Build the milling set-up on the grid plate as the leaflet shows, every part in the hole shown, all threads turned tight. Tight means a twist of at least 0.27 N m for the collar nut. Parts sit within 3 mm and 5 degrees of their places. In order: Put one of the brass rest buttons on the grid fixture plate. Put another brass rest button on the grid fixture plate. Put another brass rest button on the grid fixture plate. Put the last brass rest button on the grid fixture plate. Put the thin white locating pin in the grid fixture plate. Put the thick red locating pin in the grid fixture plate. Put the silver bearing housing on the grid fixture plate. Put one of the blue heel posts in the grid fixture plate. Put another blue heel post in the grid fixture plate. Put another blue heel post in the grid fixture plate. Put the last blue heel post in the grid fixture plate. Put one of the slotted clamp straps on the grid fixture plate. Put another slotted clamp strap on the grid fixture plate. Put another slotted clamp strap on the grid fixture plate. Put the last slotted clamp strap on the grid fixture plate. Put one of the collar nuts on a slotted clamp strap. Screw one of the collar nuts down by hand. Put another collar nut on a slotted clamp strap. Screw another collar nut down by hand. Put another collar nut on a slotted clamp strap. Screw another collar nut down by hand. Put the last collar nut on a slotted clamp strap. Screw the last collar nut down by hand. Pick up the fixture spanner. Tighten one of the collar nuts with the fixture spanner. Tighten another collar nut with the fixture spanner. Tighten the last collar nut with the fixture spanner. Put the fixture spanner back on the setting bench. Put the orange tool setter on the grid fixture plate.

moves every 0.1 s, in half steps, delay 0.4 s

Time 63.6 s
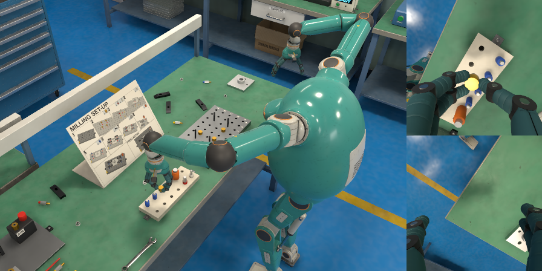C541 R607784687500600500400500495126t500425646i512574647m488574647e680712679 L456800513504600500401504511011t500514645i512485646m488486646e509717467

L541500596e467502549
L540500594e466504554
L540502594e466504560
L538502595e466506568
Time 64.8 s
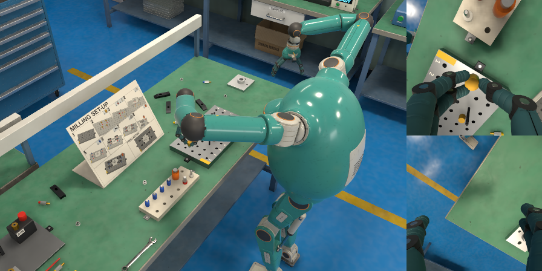C541 R607784687500600500400500495126t500425646i512574647m488574647e680712680 L483800577505600500401505511010t500514645i512486646m488486646e489719503

L539500597
L541500596
L540502594
L540510593
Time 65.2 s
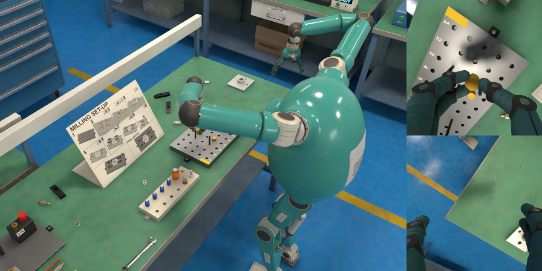C541 R607784687500600500400500495126t500425646i512574647m488574647e680712680 L492800598505600499401505510010t500514645i512486646m488486646e487721524

L535532583
L529554571
L517566543
L505560517
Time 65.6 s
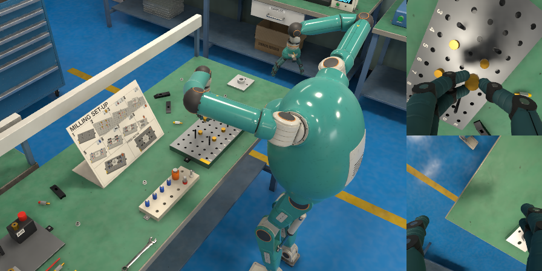C541 R607784687500600500400500495126t500425646i512574647m488574647e680712679 L501801620505600499401505510010t500514645i512486646m488486646e490723545

L501536502
hold
L500500500
hold
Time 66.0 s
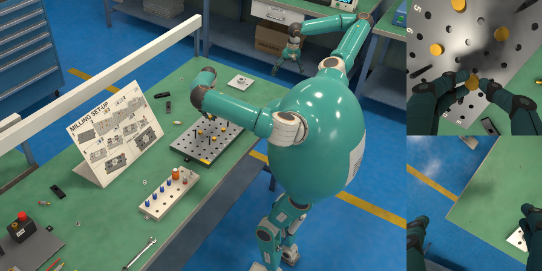C541 R607784687500600500400500495126t500425646i512574647m488574647e680712680 L507812632505600499401505510010t500514645i512486646m488486646e496731561

hold
L498502499
L496504499
L498506499
L500506500
